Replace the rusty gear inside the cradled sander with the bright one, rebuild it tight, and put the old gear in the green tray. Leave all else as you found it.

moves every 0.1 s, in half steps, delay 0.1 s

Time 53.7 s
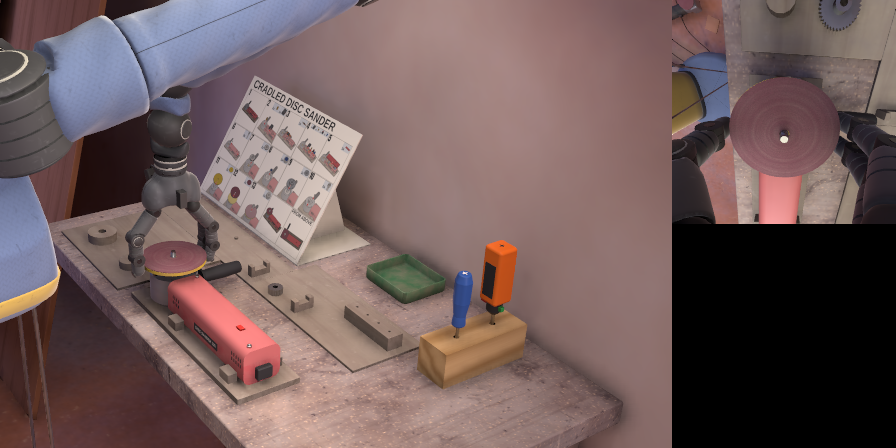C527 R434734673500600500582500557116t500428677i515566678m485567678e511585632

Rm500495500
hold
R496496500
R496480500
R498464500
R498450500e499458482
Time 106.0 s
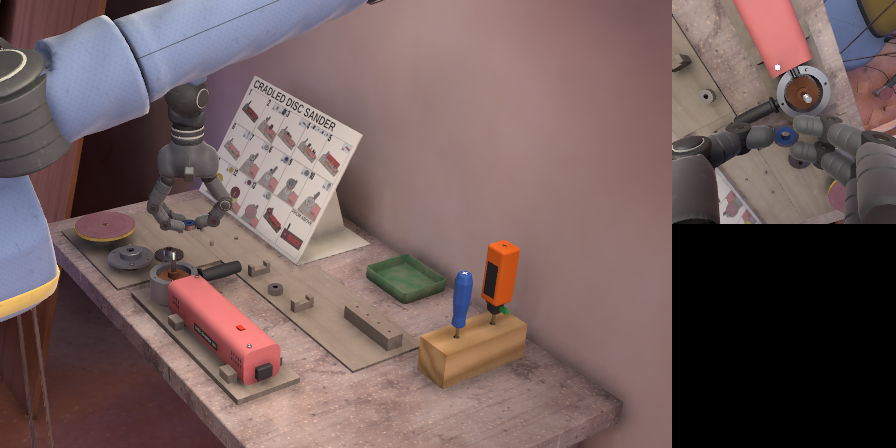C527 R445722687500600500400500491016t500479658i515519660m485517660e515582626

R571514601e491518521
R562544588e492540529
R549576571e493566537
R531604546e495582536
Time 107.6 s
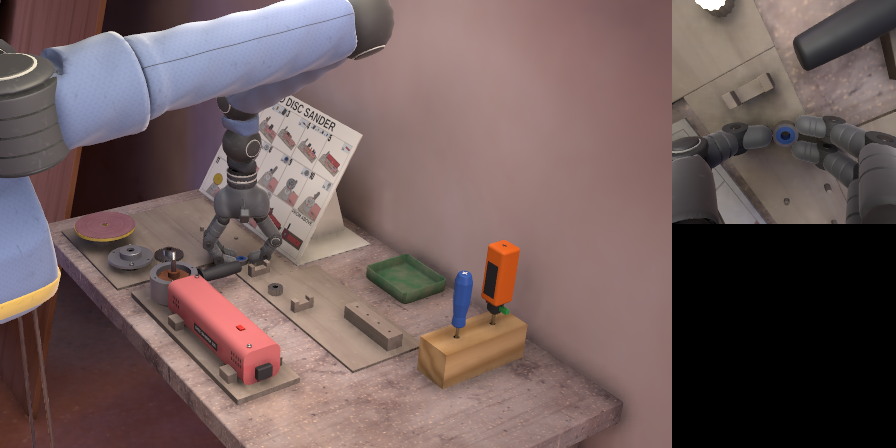C527 R463757713500600500400500491023t500475658i515522659m485520659e511607639

Ri500503501m500503501
hold
hold
Rm500502501
Rt500501500i500502501
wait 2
R496480500t500502500i500500501m500500501
R496456500t500505498i500497499m500497499
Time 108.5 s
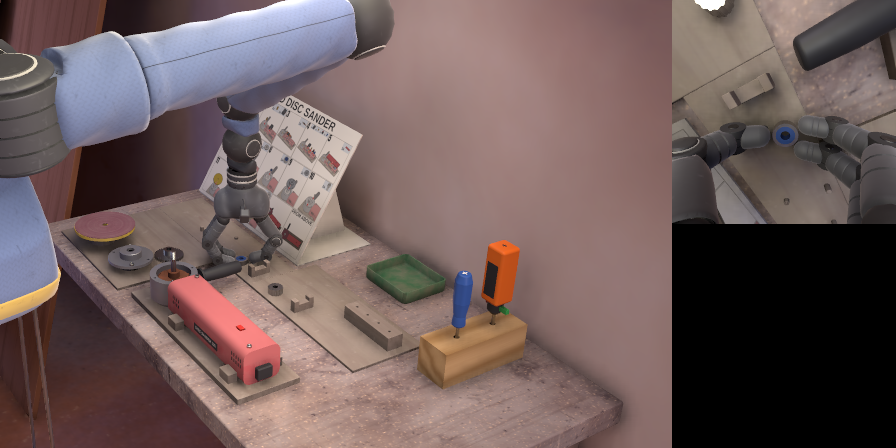C527 R463756713500600500400500491027t500474658i515525660m485523660e511607638

R496426498t500508497i500493497m500493497
R491404491t500508497i500492497m500493497e507438479
R480390477t500499502i500500501m500500501e506424473
R469390460m500504502e508426467
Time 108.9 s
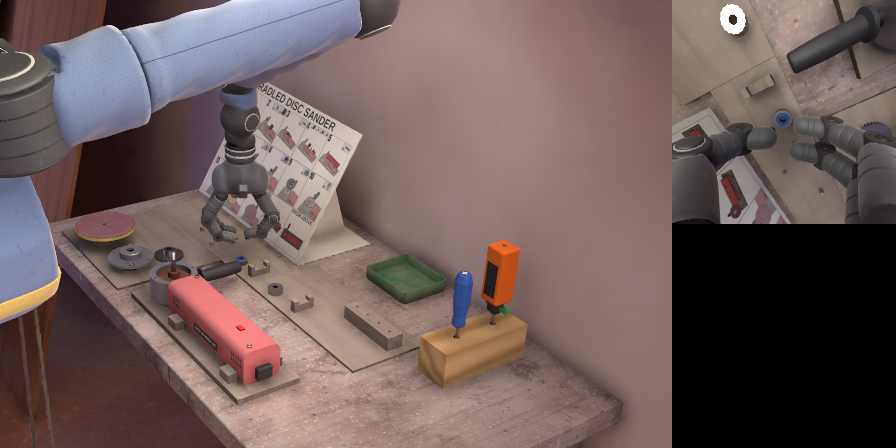C527 R461737710500600501400501491013t500482656i515518658m485517658e512593634

R451416435e512446465
R436442416e512464469
R427472405e510482477
R425490401e507494485
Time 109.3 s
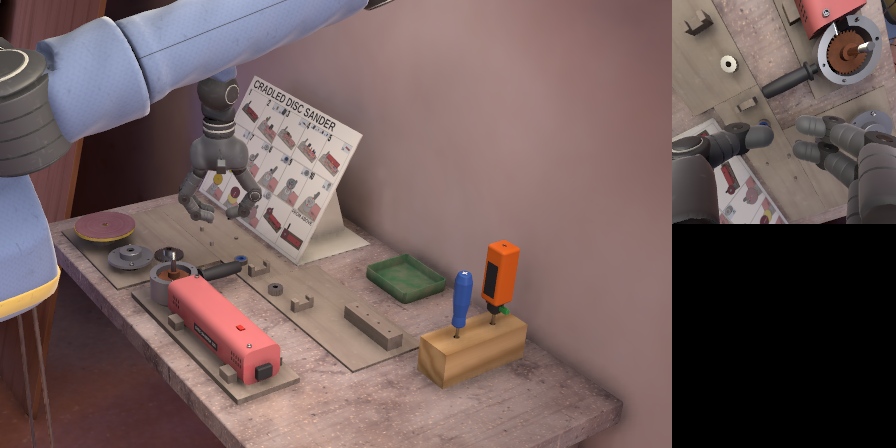C527 R450724694501600501400501491021t500477659i515521660m485521660e515583627

R425504403e506506494
R430506413e504512500
R447512434e502516504
R465516454e500518506
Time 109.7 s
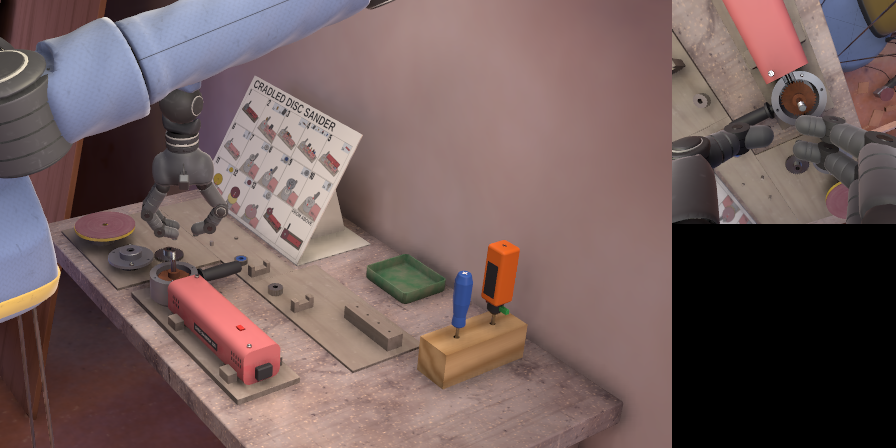C527 R437725676501600501400501491021t500477659i515521660m485521660e515584627

R480512477
hold
hold
hold
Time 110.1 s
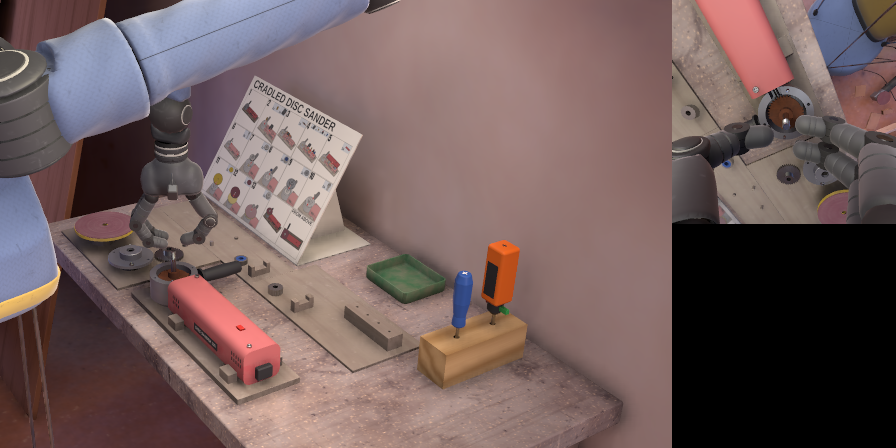C527 R435727673500600500400500491021t500477659i515521660m485521660e515586628

R496514498
R496534498
R496552500
R496558500
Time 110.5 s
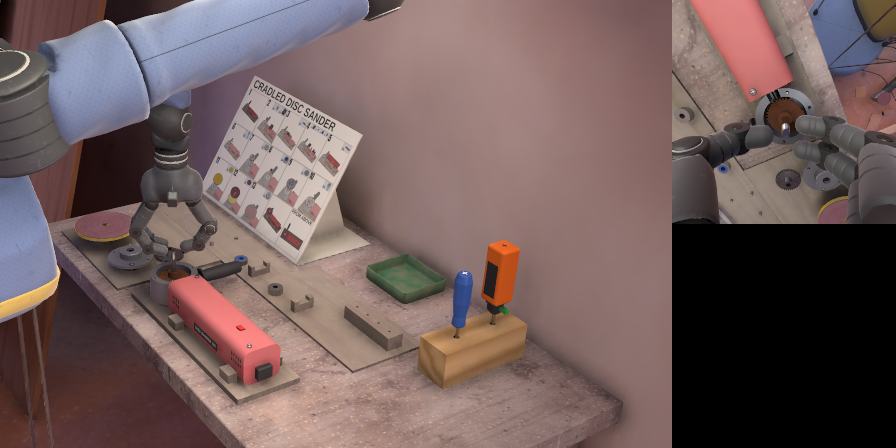C527 R435734673500600500400500491021t500477659i515521660m485521660e515592630

R496548500500500500500e505540508
R496534498e504526504
R498516498
hold
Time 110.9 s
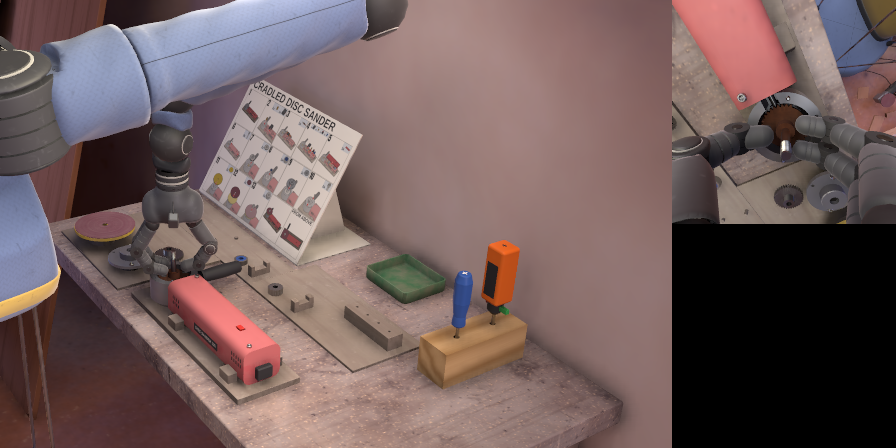C527 R434742673500600500400500491021t500477659i515521660m485521660e515598632

hold
hold
Rt500506500i500496500m500496500
R496498502
Rt500506500i500495500m500495500
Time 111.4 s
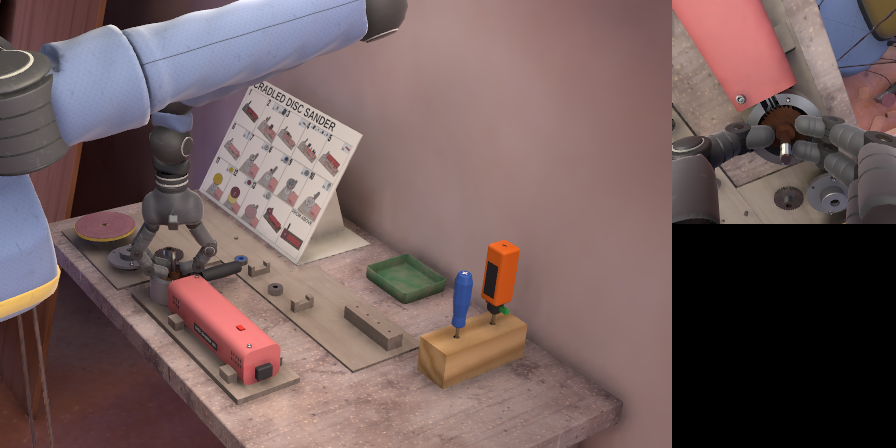C527 R434742673500600500400500491014t500481659i515519660m485519660e515598632

Rt500504500i500495500m500496500
Rt500498500i500495500m500496500
Ri500501500m500496500
Ri500501500m500499501
R498500500t500503499i500499499m500500499
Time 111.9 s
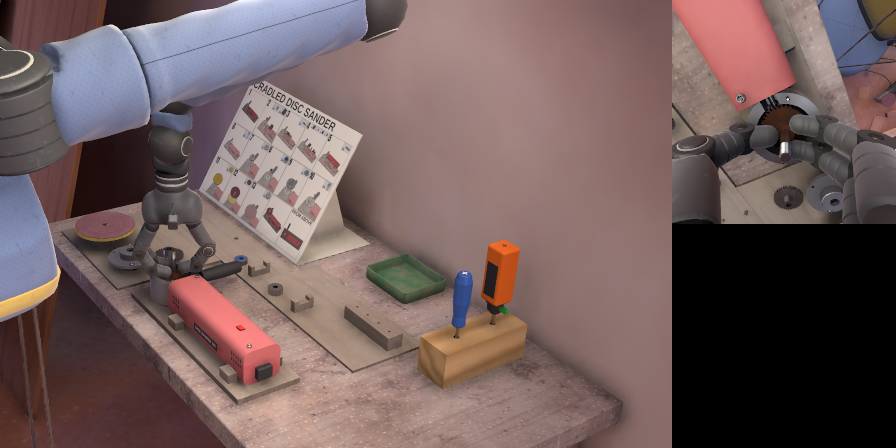C527 R434742673500600500400500491011t500481659i515516660m485514660e515598632

Rt500505498i500496499m500499499
Rt500505498m500498499
Ri500495498m500498499
Rm500497499
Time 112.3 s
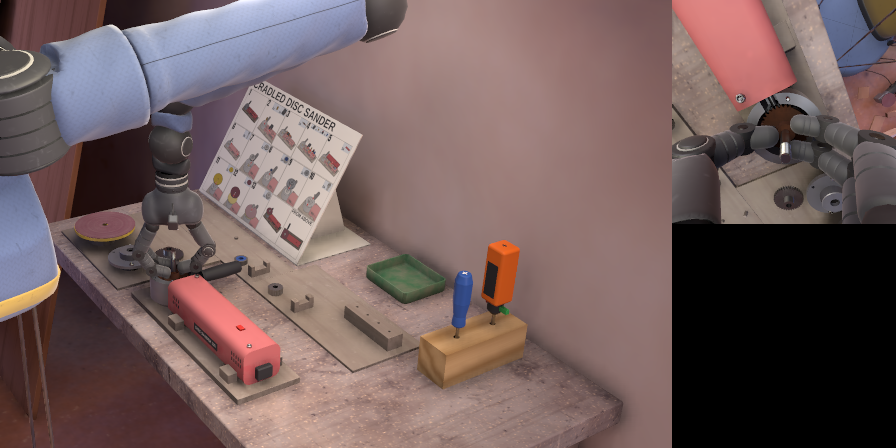C527 R434742673500600500400500491009t500483658i515516660m485514660e515598632

R498500500
hold
hold
Rt500505498i500494497m500497498
hold
Ri500493497m500496498
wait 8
R496486500
R496472500
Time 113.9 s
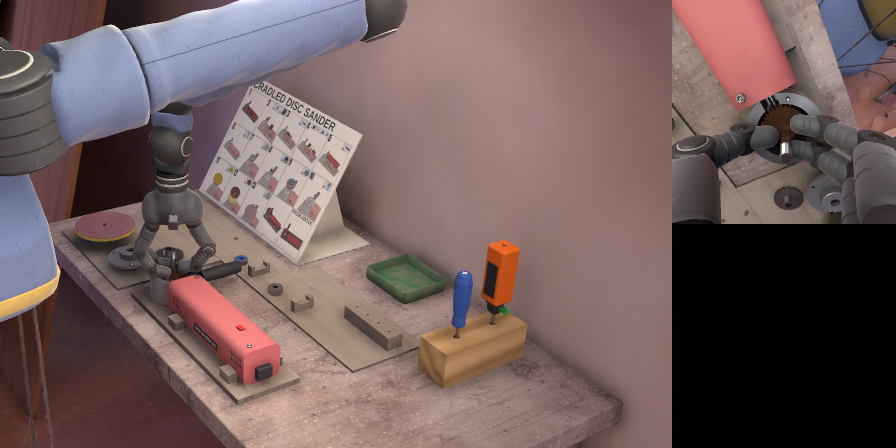C527 R434741673500600500400500491009t500483658i515515661m485513660e515598632

R496462500
R496460500t500504498i500495497m500498499
R496458500t500505498i500494497
R496458500t500504498
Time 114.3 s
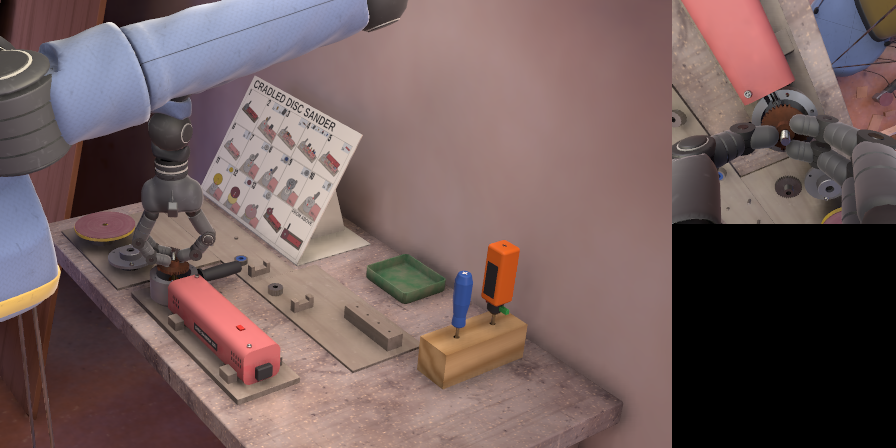C527 R434735673500600500400500491009t500483659i515515661m485513660e515593630

R496454500e503464484
R504446502e502456478
R531438508500506500500t500505498i500494496m500497499e515452455
R563440514500510500500t500506497m500497498e527456434
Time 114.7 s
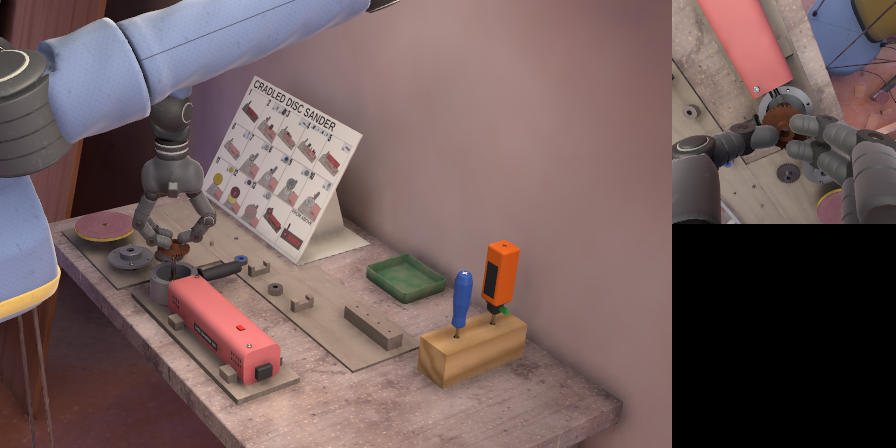C527 R435725673500600500400500491009t500483659i515515661m485513660e515585627

R598460521498518500500i500493496e540476421
R620484526498528500500e542498421
R628498527500534500500e539510427
R628498529500538500500e533508433
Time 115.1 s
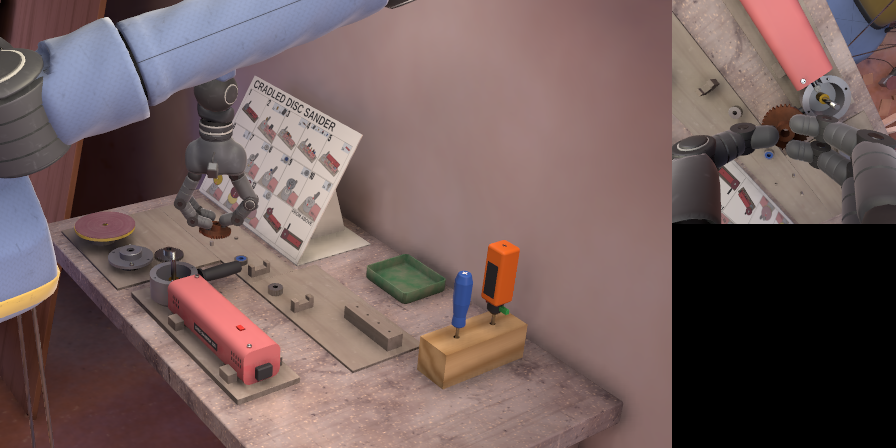C527 R461718679499600500401499510009t500483659i515515661m485513660e524580609

R628498529500542498500e528512444
R626498527500544498500e523518454
R626496527500544498500e521516458
R628496527500544498500e516516469
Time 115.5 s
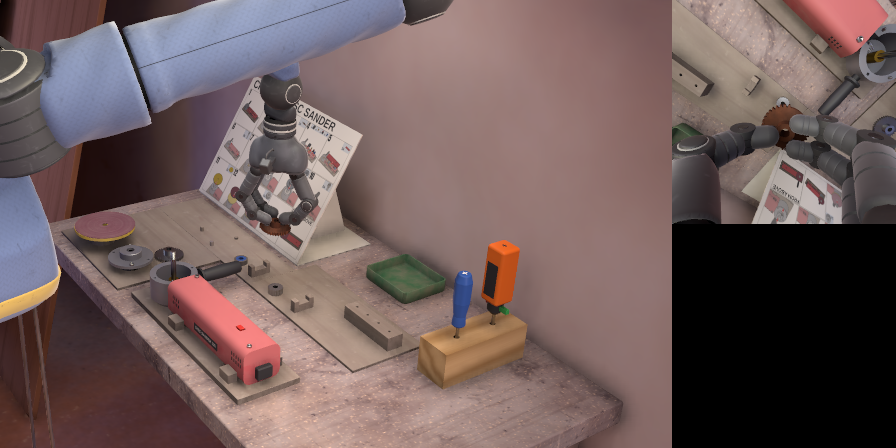C527 R489718685499600499409499541009t500483659i515515661m485513660e529582598

R630498527500544496500e512518477
R628500527502544496500e511520483
R628500529502542498500e508522493
R626504529502538498500e506526502
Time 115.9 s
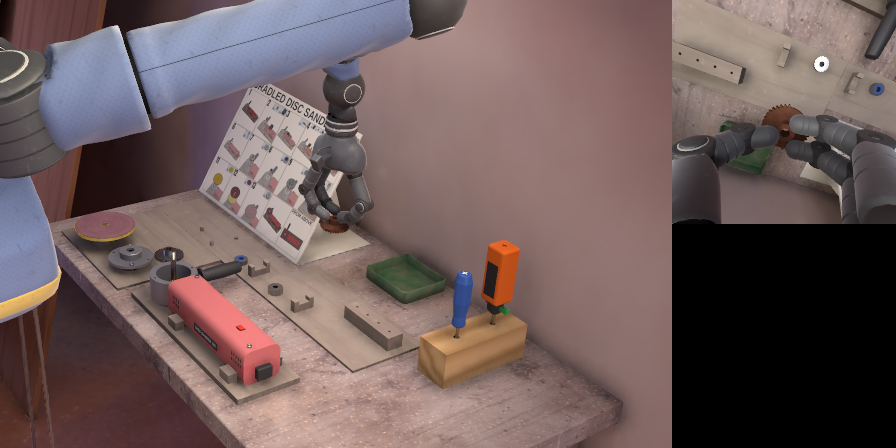C527 R517719692499600500426499567009t500483659i515515661m485513660e532586594

R622522527500534498500e503540518
R612544526500528496500e502550526
R590570522502518496500e500564534
R563586514502510496500e498564534
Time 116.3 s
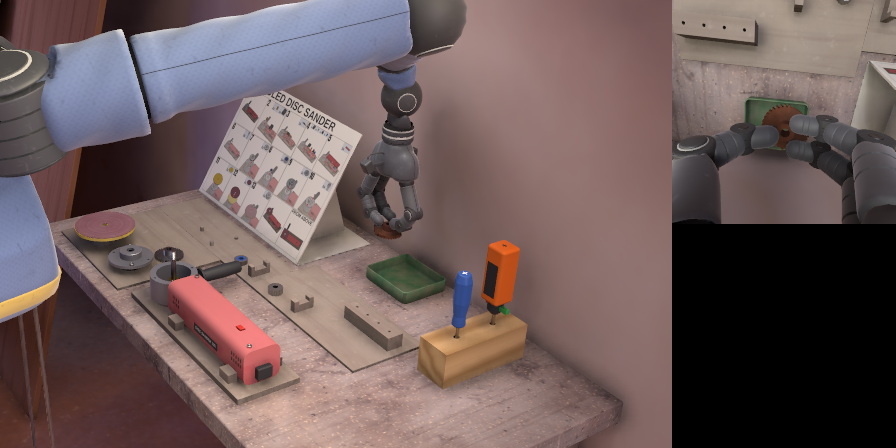C527 R541728697498600499442500581009t500483659i515515661m485513660e532595599

R530580506
R508558503
R498530500
hold
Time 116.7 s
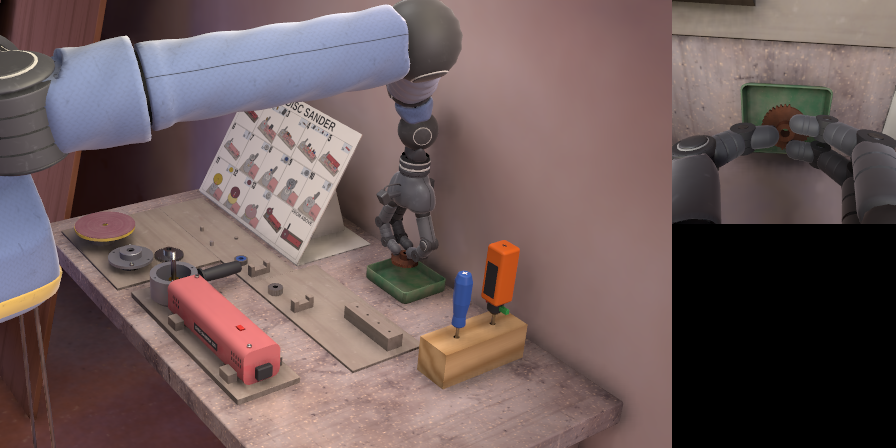C527 R546742698499600500443500582009t500483659i515515661m485513660e532604602

hold
R496496502i500492495m500497499
hold
hold
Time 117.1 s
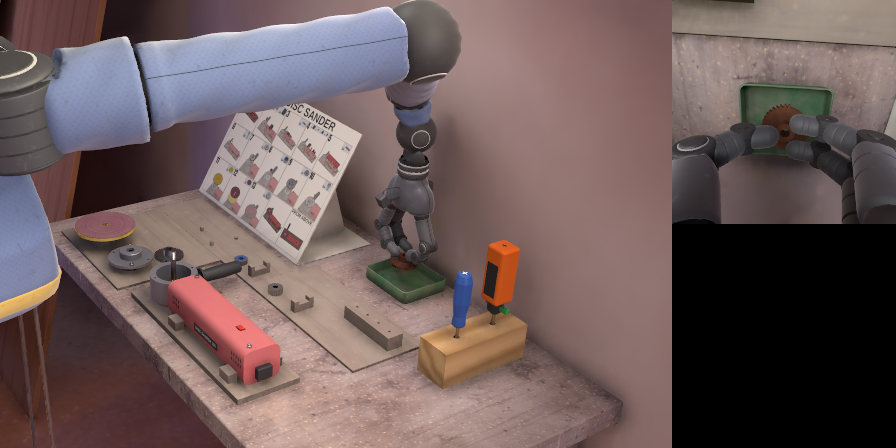C527 R546742698500600500443500582009t500483659i515515661m485513660e532604602

R498516502
R500534506
R500546506
R498544504
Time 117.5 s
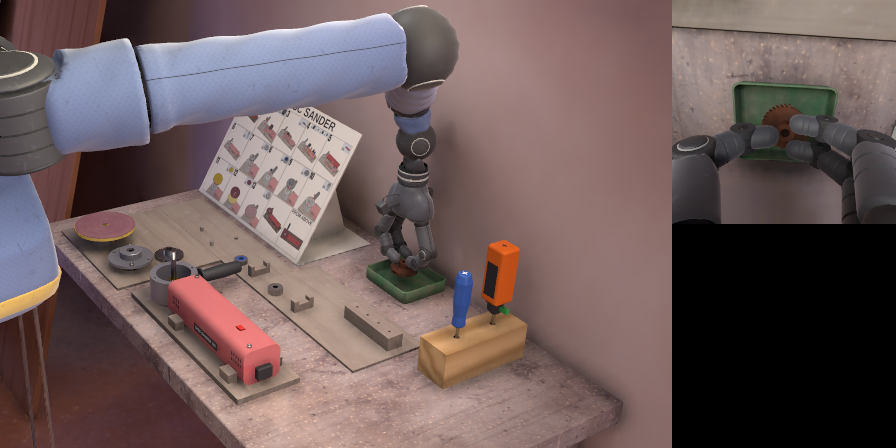C527 R546748699500600500443500582009t500483659i515515661m485513660e531609605

R498534500
R496520498t500505497i500494496m500498499
R496506498t500502499i500498499m500499500
Rt500499501i500501500m500501500
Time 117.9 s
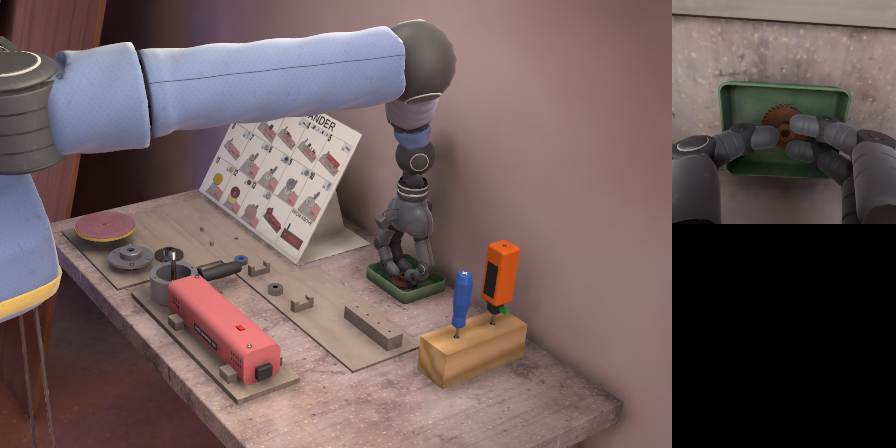C527 R546754699500600500443500582009t500483658i515515661m485514660e531612605

Rt500497501i500502500m500502500
Rt500496501i500504500m500504500
Rt500495500i500505500m500505500
Rt500495500i500508500m500509501
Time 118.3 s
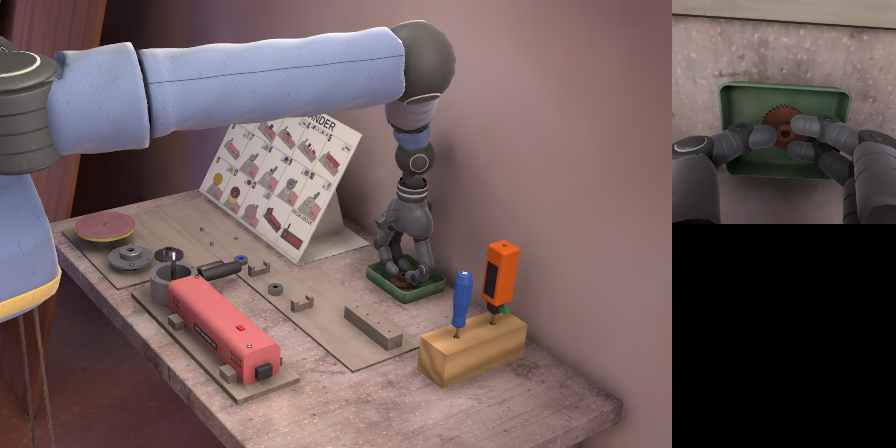C527 R546754699500600500443500582015t500479659i515518661m485517660e531613605

Ri500505499m500506500
hold
Ri500501500
Ri500499500
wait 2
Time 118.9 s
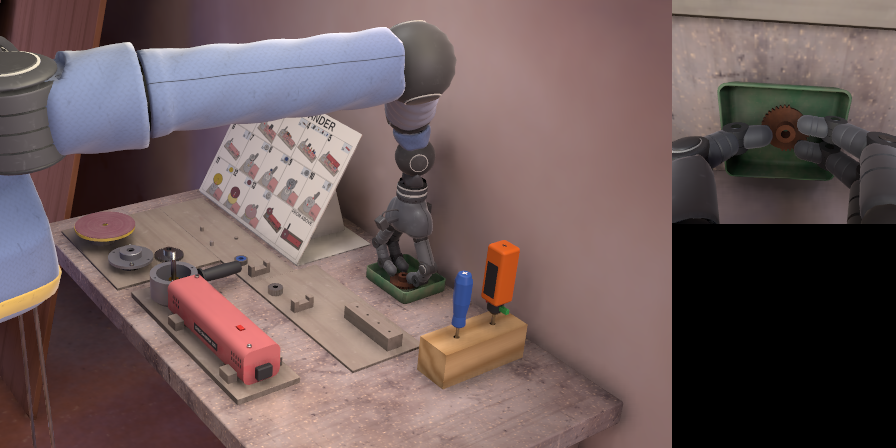C527 R546754699500600500443500582024t500476659i515522660m485523660e531613605

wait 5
R496472500e496484506
R496444500
R490412501
R482398501500498500500
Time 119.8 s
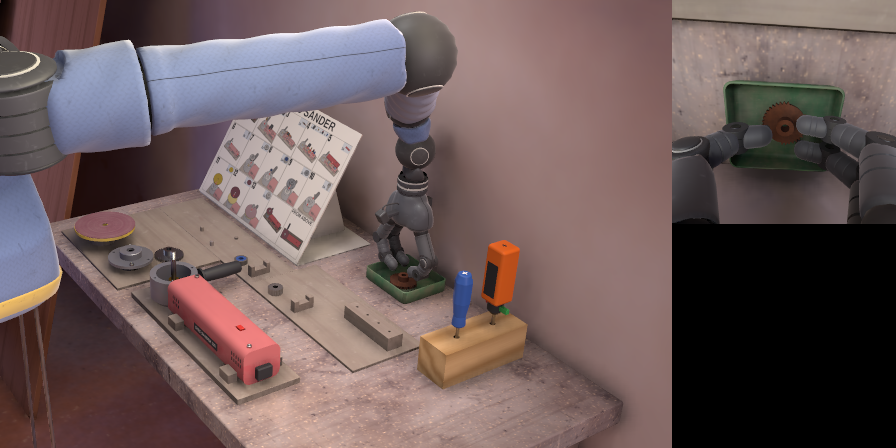C527 R546747699500600500443500582024t500476659i515522660m485523660e532605603

R458394507e495440492
R433404511498498500500e490444503
R403432515e489464513
R385462518498498502500e488482523
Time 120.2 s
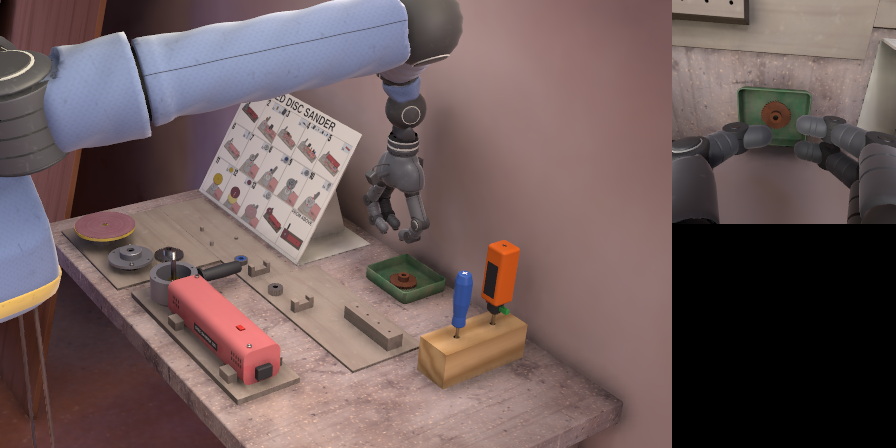C527 R536726701501600501442500581024t500476659i515522660m485523660e531593601

R375486517498496502500e486496533
R373494519e485500537
R371498519
R373498519500496502500
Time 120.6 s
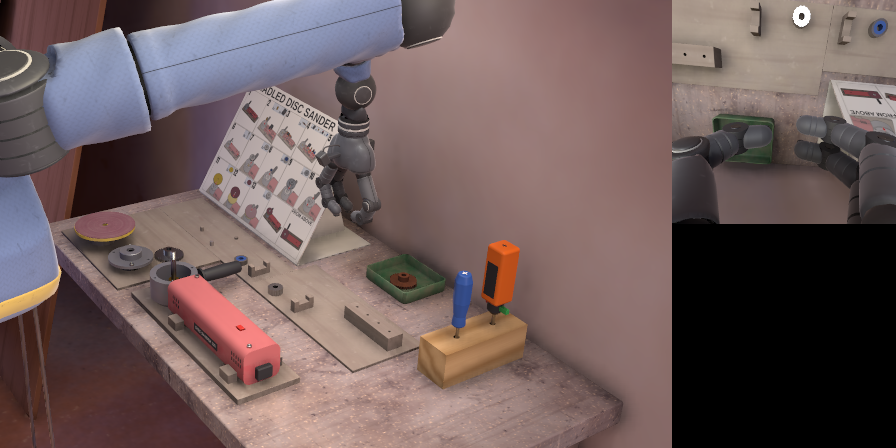C527 R510723704500600500440500580024t500476659i515522660m485523660e527591608

R373498519
R375498517498496500500e474508556
R373498519e468506562
R373498519500498502500e466504561
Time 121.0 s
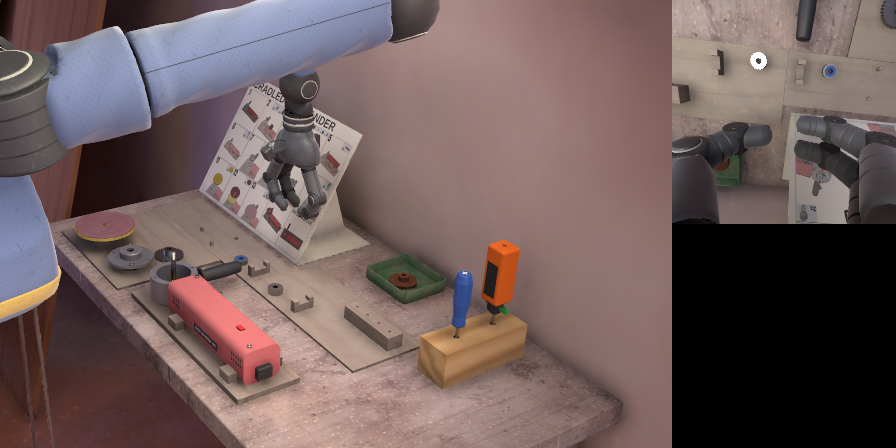C527 R484723708501600500438501579024t500476659i515522660m485523660e522592620

R373498519500496502500
R375498519
R373506517500498500500
R377514519500498500500e453518570
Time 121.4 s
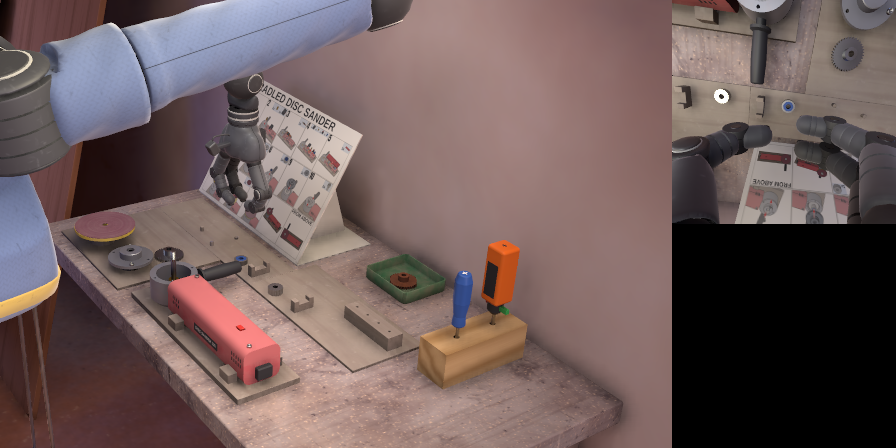C527 R457724711500600500437500577024t500476659i515522660m485523660e513594633

R379528517500496502500e449530572
R387542516e451542568
R409562513e456556559
R432574509500498500500e463562549
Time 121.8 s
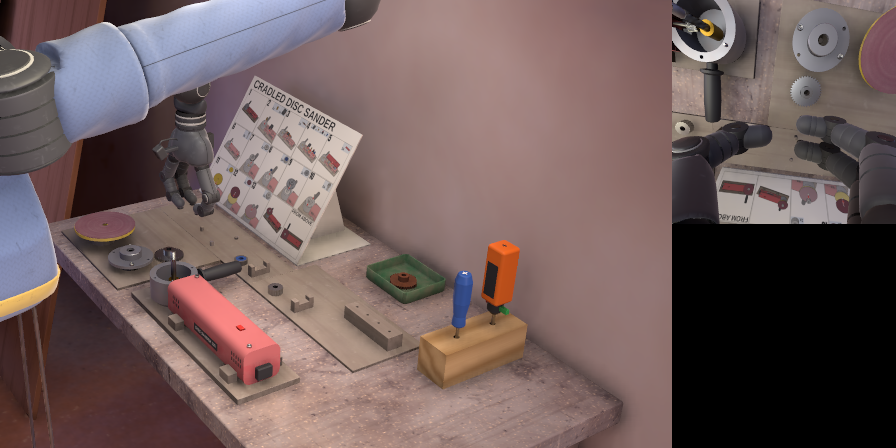C527 R433731715500600500435500576024t500476659i515522660m485523660e502601648

R460570505e478556530
R482554501
R494528500
hold
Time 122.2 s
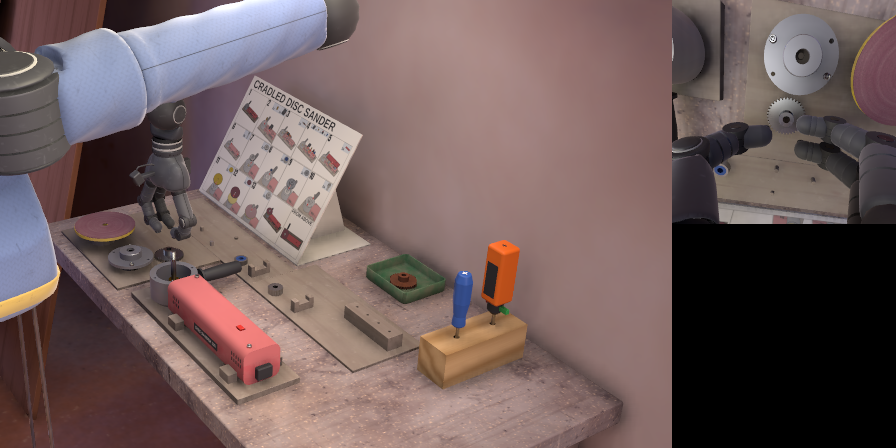C527 R426745715500600499435501576024t500476659i515522660m485523660e498610653

hold
hold
R498520500502500500500
R498540500
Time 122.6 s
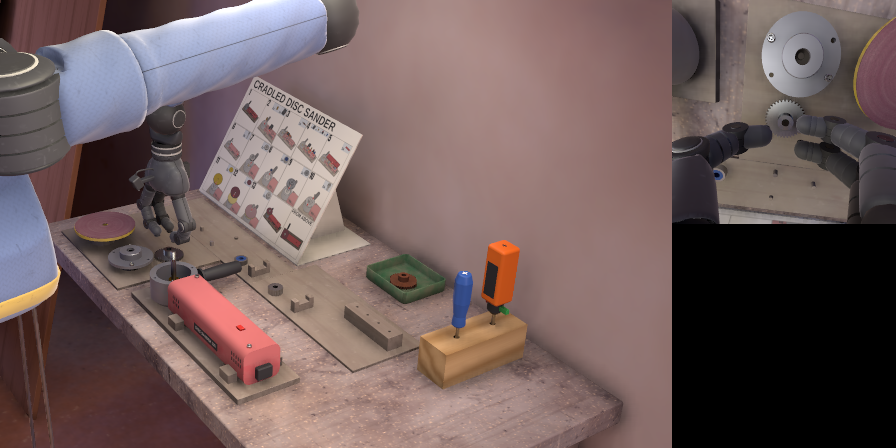C527 R426745716500600500435500576024t500476659i515522660m485523660e498612653

R496548498
R496538500
R498522498
hold
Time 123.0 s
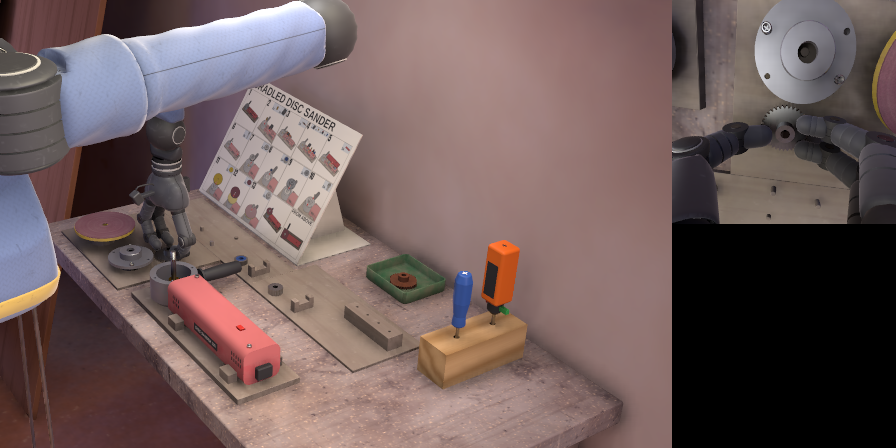C527 R425755716500600500435500576024t500476659i515522660m485523660e497618653

hold
Rt500504500i500496500m500496500
Rt500505500i500495500m500495500
hold
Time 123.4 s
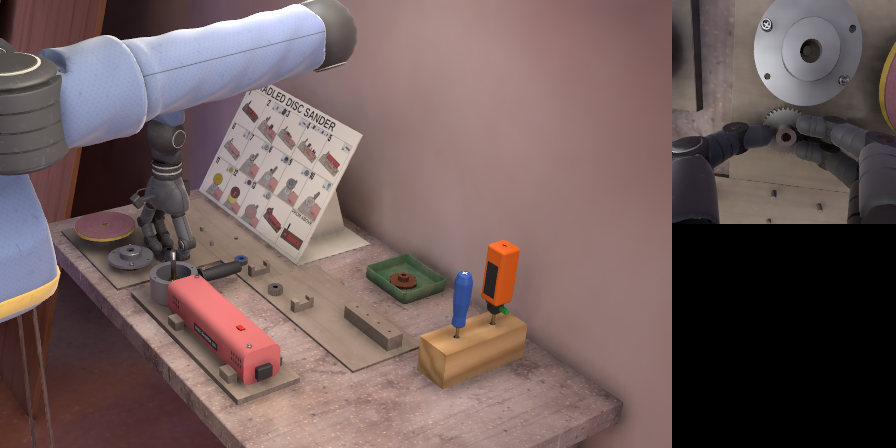C527 R426755715500600500435500576020t500478659i515520660m485521660e498618653

Rt500504500i500495500m500495500
Rt500498500i500495500m500495500
Ri500495500m500495500
Rt500500499i500501500m500499500
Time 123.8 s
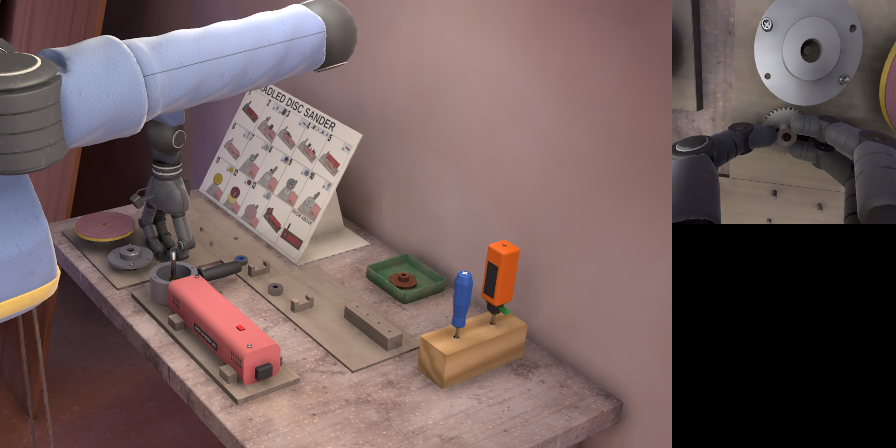C527 R426755715500600500435500576013t500480659i515515660m485516660e498618653

Rt500504498i500500499m500500499
Rt500507497i500499498m500498498
Rt500507497i500495498m500496498
Ri500496498
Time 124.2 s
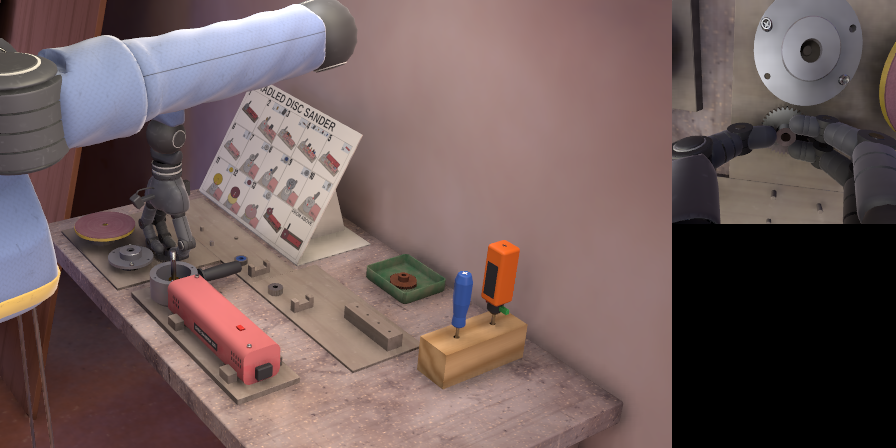C527 R426755715500600500435500576011t500481658i515515659m485516660e498618653

Rt500506498i500495498m500495498
hold
Rt500505498
Rt500504499i500496499m500496499
Rm500496498
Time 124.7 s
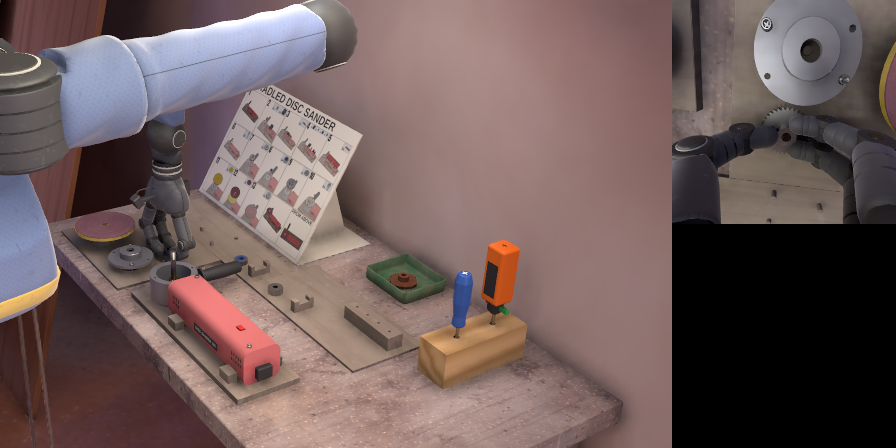C527 R426755715500600500435499576010t500482658i515514659m485515660e498618653

Rt500504498
hold
R496500500
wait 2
Rt500505498i500496498m500495498
Rt500504498i500497498m500496498
R498490500t500505498i500496498m500495498e498488502
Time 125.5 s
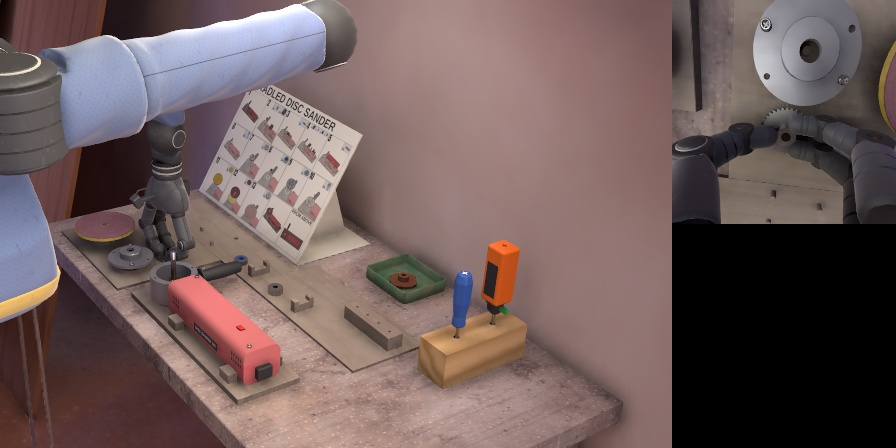C527 R425755715500600500435499576010t500482659i515514660m485515660e498618653

R498470500500498500500t500506497m500495497
R498442500500490498500i500495497
R500416496498478498500t500504498i500496498
R501398484498464498500t500505498i500495497
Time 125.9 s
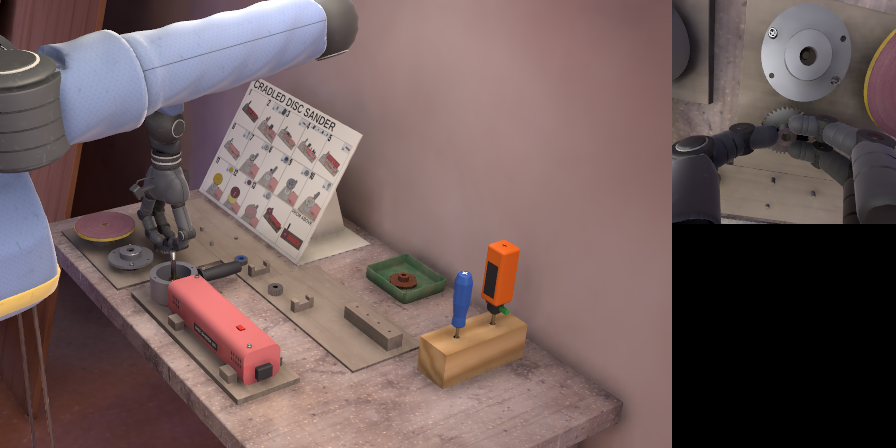C527 R426745715500600500429500570010t500482658i515514660m485515660e498609652

R504392468498450498500m500494497e505404480
R506402445496442496500e510406471
R513424423496438496500e517418461
R515454405498438496500e530440450
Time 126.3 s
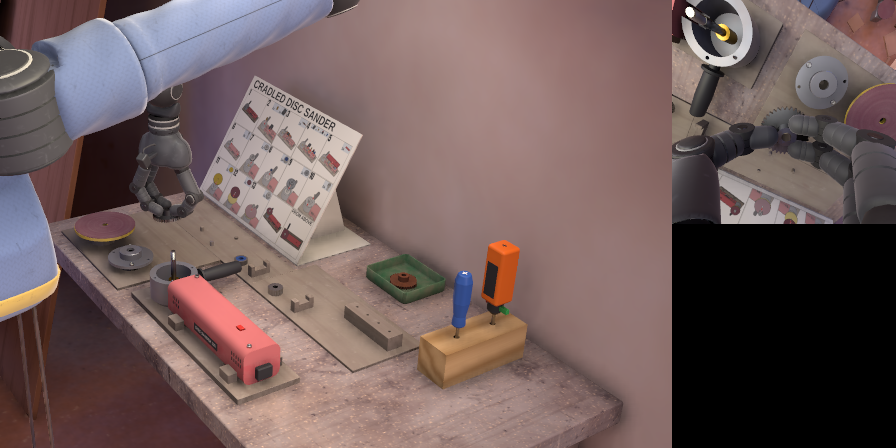C527 R428725704503600500407503537010t500482658i515514660m485515660e501590646

R518478390498440496500e534458447
R518494388498446496500e534476449
R517502397498456496500e533486454
R512510415496470498500e529500462
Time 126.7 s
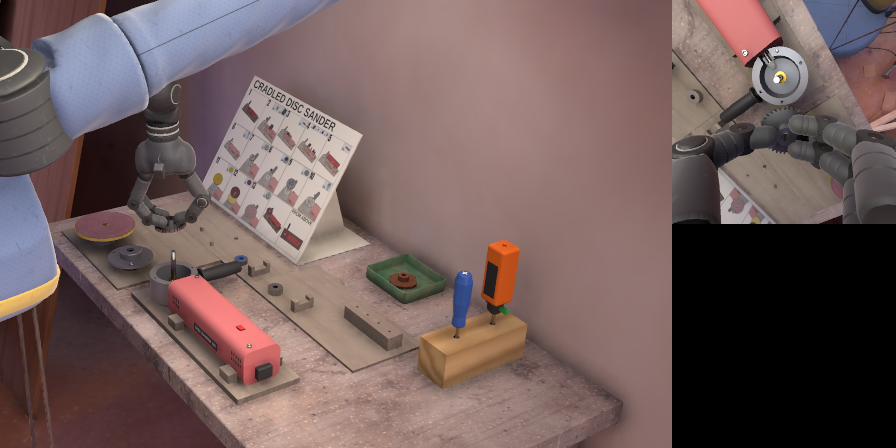C527 R432723682506600502400506499010t500482658i515514660m485515660e508583635

R508516439496484500500e520508474
R504516466498494500500e515514485
R499506486
hold
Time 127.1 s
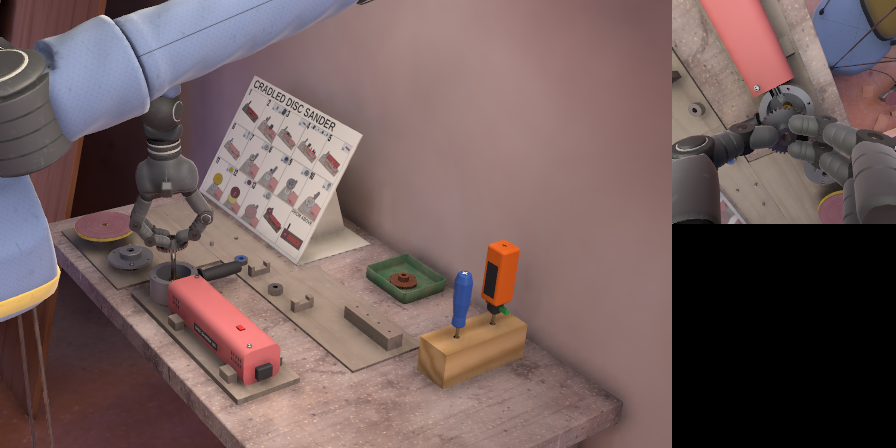C527 R434726673505600501401506491010t500482658i515514660m485515660e511584632

R498496500
hold
R500498500498500504500
R502502500499500516500
R504504500499500520500
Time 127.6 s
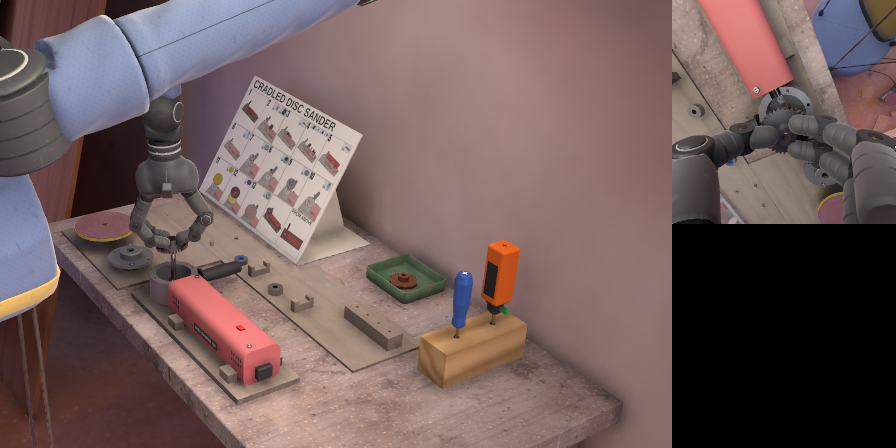C527 R434726673503600500400503491010t500482658i515514660m485515660e515586628

R502504498
R496504500
R494506500
R496506500
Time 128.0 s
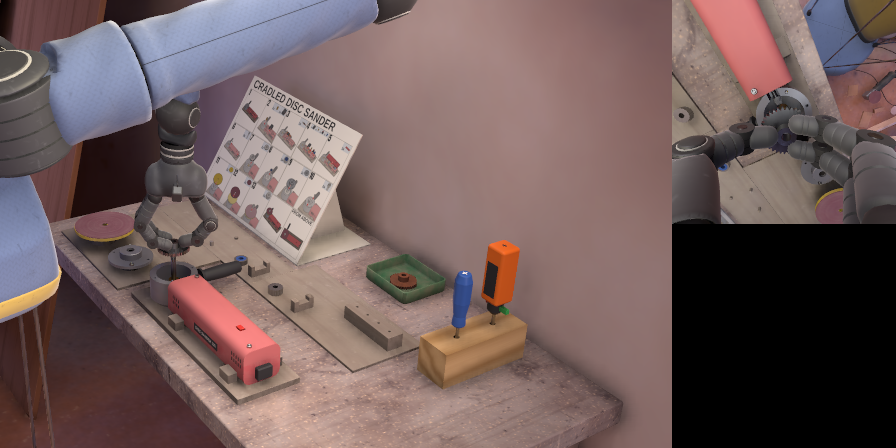C527 R435728673495600500401496491010t500482658i515514660m485515660e518589624

R498508500
R500508500
R500510500
R498508500
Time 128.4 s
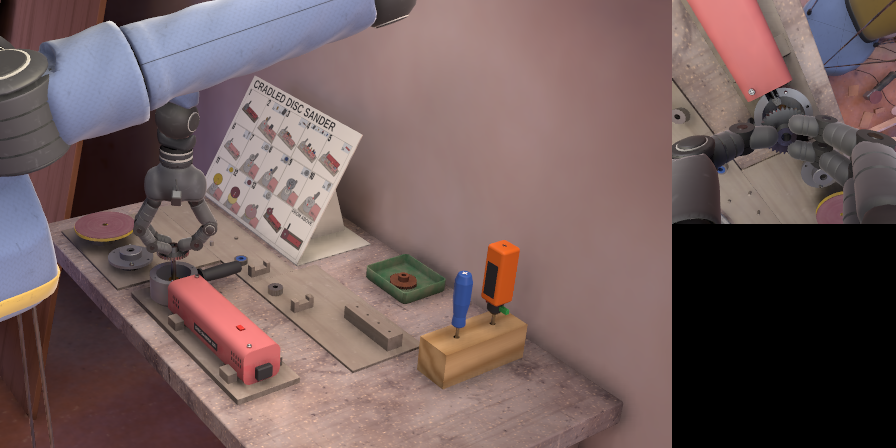C527 R435730673496600500401496491010t500482658i515514660m485515660e518591625

R496508500
R496508500
R496504500
R496500498
